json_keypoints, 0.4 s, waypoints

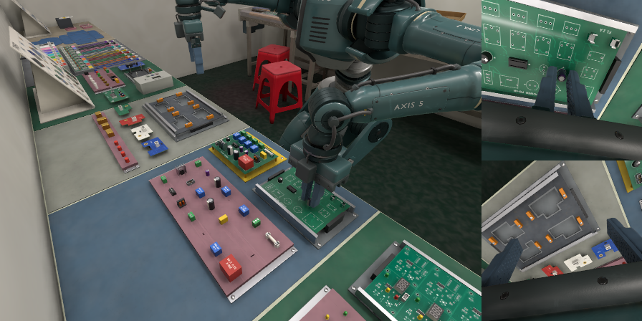R 485 -22 205, 0 0 -100, 0 100 0, 110. L 335 451 40, 2 1 -100, -34 94 1, 15. Base. Camera 572 768 454, -20 -75 -63, -96 29 -4
{"right": {"points": [484.8, -21.7, 324.9, 484.8, -86.6, 204.8, 484.8, 43.4, 204.9]}, "left": {"points": [332.7, 449.6, 160.5, 329.1, 467.7, 40.6, 340.8, 435.1, 40.4]}, "base": [0.0, 0.0, 0.000]}

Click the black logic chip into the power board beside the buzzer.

{"right": {"points": [484.6, -21.9, 325.0, 484.6, -86.9, 204.9, 484.6, 43.1, 205.0]}, "left": {"points": [332.7, 449.6, 168.4, 327.6, 471.9, 48.6, 342.3, 430.8, 48.3]}}
